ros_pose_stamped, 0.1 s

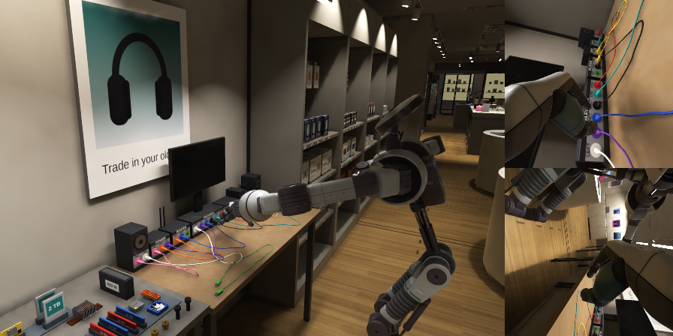R 417 -342 137, 61 44 -66, -50 86 12, 16, tips 21 33 153, 23 84 155, 9 54 92. L 910 285 104, 74 9 -66, -35 90 -27, 17, tips 22 -31 153, 23 -84 155, 9 -54 93. Base. Camera -138 1760 835, 49 -84 -24, -86 -50 1
right_pose: {position: {x: 0.4175, y: -0.3421, z: 0.1375}, orientation: {x: -0.214, y: 0.886, z: 0.158, w: 0.380}}
right_gripper: {position: 0.0159}
right_thumb: {thumb_x: 0.0210, thumb_y: 0.0326, thumb_z: 0.1531}
right_index: {index_x: 0.0232, index_y: 0.0836, index_z: 0.1545}
right_middle: {middle_x: 0.0088, middle_y: 0.0542, middle_z: 0.0924}
left_pose: {position: {x: 0.9097, y: 0.2853, z: 0.1036}, orientation: {x: -0.219, y: 0.886, z: -0.050, w: 0.407}}
left_gripper: {position: 0.0174}
left_thumb: {thumb_x: 0.0218, thumb_y: -0.0309, thumb_z: 0.1533}
left_index: {index_x: 0.0231, index_y: -0.0835, index_z: 0.1548}
left_middle: {middle_x: 0.0089, middle_y: -0.0539, middle_z: 0.0927}
base: {forward: 0.0000, left: 0.0000, turn_left: 0.000}

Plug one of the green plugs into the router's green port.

right_pose: {position: {x: 0.4178, y: -0.3417, z: 0.1374}, orientation: {x: -0.215, y: 0.886, z: 0.157, w: 0.379}}
right_gripper: {position: 0.0161}
right_thumb: {thumb_x: 0.0213, thumb_y: 0.0323, thumb_z: 0.1531}
right_middle: {middle_x: 0.0088, middle_y: 0.0542, middle_z: 0.0926}
left_pose: {position: {x: 0.8764, y: 0.3332, z: 0.1057}, orientation: {x: -0.279, y: 0.873, z: -0.014, w: 0.399}}
left_gripper: {position: 0.0156}
left_thumb: {thumb_x: 0.0216, thumb_y: -0.0323, thumb_z: 0.1530}
left_index: {index_x: 0.0229, index_y: -0.0839, index_z: 0.1548}
left_middle: {middle_x: 0.0089, middle_y: -0.0545, middle_z: 0.0922}
